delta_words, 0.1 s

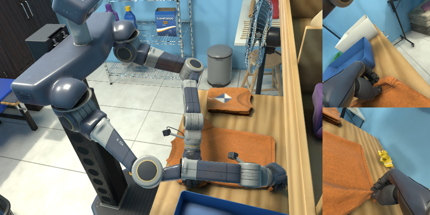R 287 890 559, 12 99 7, 83 -14 54, 0, tips 14 41 125, 22 52 126, 3 50 126, -12 47 122, -28 49 109. L -8 905 602, -2 100 -6, 20 6 98, 5, tips 15 -36 125, 21 -57 126, 4 -56 126, -12 -54 122, -28 -55 110. Base. Camera 922, -8 65 76, 99 12 0

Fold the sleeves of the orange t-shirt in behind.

R right 0t507539478i496476488m502488494r500500500l500500500 L right 1 down 5 away 4 tipaway 0 close 5t500496499i500507499m500501499r500506499l500505500 B500500500
